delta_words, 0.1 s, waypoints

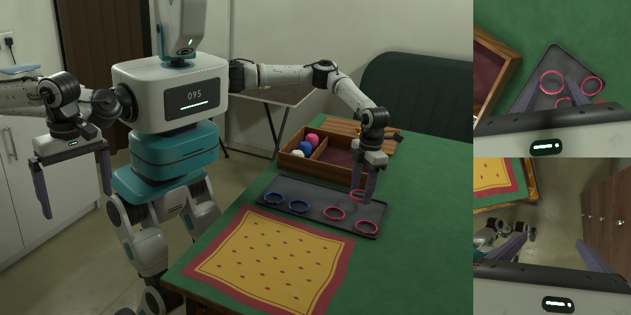R -337 538 793, 0 100 0, -74 0 -68, 128. L 413 715 1130, 0 100 0, 28 0 -96, 62. Base. Camera 766, 1 47 88, 100 -3 0

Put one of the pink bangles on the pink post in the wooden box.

R right 0 L left 4 up 42 away 14 tipaway 0 close 3 B500500500
